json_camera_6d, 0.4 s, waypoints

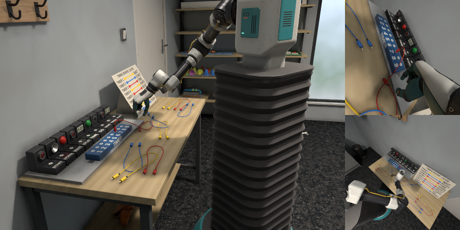R -173 -4 1483, -10 88 46, -91 11 -40, 14, tips 15 27 124, 15 67 126, 6 43 75, -10 40 66, -21 39 60. Base. Camera 1307, -3 -94 -34
{"arm": {"position": [-0.173, -0.004, 1.483], "rotation": [0.409, 0.461, -0.787, -0.907, 0.113, -0.405], "gripper": 0.014, "thumb": [0.015, 0.027, 0.124], "index": [0.015, 0.067, 0.126], "middle": [0.006, 0.043, 0.075], "ring": [-0.010, 0.040, 0.066], "little": [-0.021, 0.039, 0.060]}, "base": [0.000, 0.000, 0.000]}

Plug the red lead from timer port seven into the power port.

{"arm": {"position": [-0.163, 0.006, 1.517], "rotation": [0.334, 0.320, -0.887, -0.942, 0.130, -0.308], "gripper": 0.014, "thumb": [0.015, 0.027, 0.125], "index": [0.015, 0.068, 0.126], "middle": [0.006, 0.043, 0.075], "ring": [-0.010, 0.040, 0.066], "little": [-0.021, 0.039, 0.060]}, "base": [0.000, 0.000, 0.000]}
